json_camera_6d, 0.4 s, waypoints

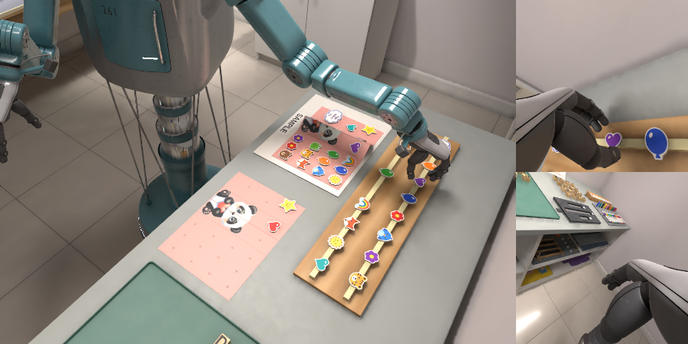R -541 -72 900, 0 68 73, -32 69 -64, 96, tips 15 -12 123, 21 106 124, 4 106 125. L 406 8 982, -1 68 73, -100 -1 1, 36, tips 15 -22 125, 21 -73 125, 4 -73 125. Base. Camera 781, 0 -68 -73
{"right": {"position": [-0.541, -0.072, 0.900], "rotation": [0.948, 0.233, -0.217, -0.319, 0.695, -0.645], "gripper": 0.096, "thumb": [0.015, -0.012, 0.123], "index": [0.021, 0.106, 0.124], "middle": [0.004, 0.106, 0.125]}, "left": {"position": [0.406, 0.008, 0.982], "rotation": [-0.014, 0.729, -0.684, -1.000, -0.014, 0.006], "gripper": 0.036, "thumb": [0.015, -0.022, 0.125], "index": [0.021, -0.073, 0.125], "middle": [0.004, -0.073, 0.125]}, "base": [0.000, 0.000, 0.000]}

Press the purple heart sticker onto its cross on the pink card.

{"right": {"position": [-0.541, -0.072, 0.900], "rotation": [0.948, 0.234, -0.217, -0.319, 0.694, -0.645], "gripper": 0.096, "thumb": [0.015, -0.012, 0.123], "index": [0.021, 0.106, 0.124], "middle": [0.004, 0.106, 0.125]}, "left": {"position": [0.413, 0.008, 0.986], "rotation": [-0.014, 0.730, -0.684, -1.000, -0.010, 0.010], "gripper": 0.036, "thumb": [0.015, -0.022, 0.125], "index": [0.021, -0.073, 0.125], "middle": [0.004, -0.073, 0.125]}, "base": [0.000, 0.000, 0.000]}
